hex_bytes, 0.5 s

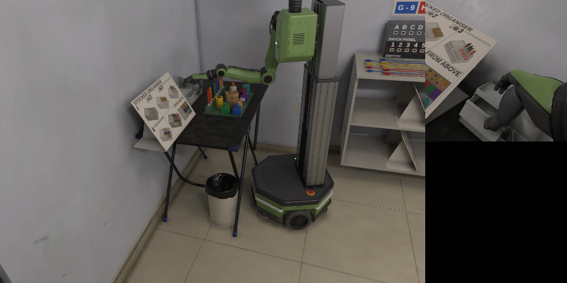R -184 812 1921, -53 85 -3, -84 -53 10, 71, tips 15 4 125, 24 90 125, 6 90 126, -10 40 66. Base. Camera 1628, -3 53 85, 100 6 0

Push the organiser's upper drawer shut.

7999298AD7FD7F081C445800800800800800800800800800800800800800800800
